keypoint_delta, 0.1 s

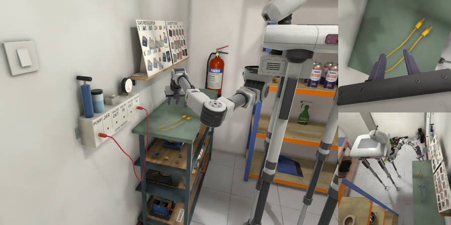R 28 435 1220, -11 87 48, 98 1 20, 39. Base. Camera 1392, 0 38 93, 100 -1 0

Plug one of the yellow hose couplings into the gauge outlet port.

R514525521520501512522500493 B500500500
